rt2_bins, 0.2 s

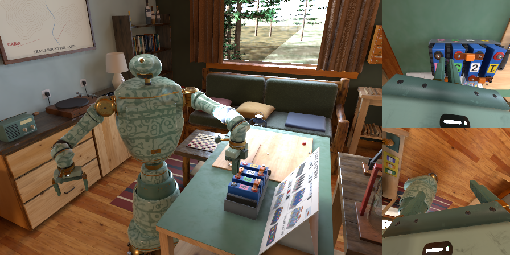R 373 -429 49, -9 -1 -100, 0 -100 1, 110. L 636 275 176, 0 -1 -100, -57 82 -1, 9. Base. Camera 1469 -161 802, -87 25 -41, 29 96 -2

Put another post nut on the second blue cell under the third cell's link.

0 128 128 128 128 128 128 0 128 128 128 128 128 128 254 129 109 144
